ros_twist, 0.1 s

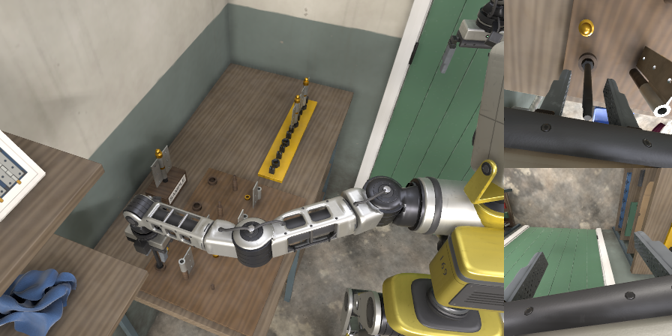R 403 -4 477, 0 0 -100, 0 100 0, 110. L 3 772 90, 0 0 -100, -27 -96 0, 42. Base. Camera -503 453 1082, 65 7 -76, 11 -99 0

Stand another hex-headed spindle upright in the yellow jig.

right_twist: {linear: {x: 0.000, y: 0.000, z: 0.000}, angular: {x: 0.00, y: 0.00, z: 0.00}}
right_gripper: {position: 0.110}
left_twist: {linear: {x: 0.002, y: 0.000, z: -0.004}, angular: {x: 0.00, y: 0.00, z: 0.00}}
left_gripper: {position: 0.002}
cmd_vel: {linear: {x: 0.000, y: 0.000}, angular: {z: 0.00}}
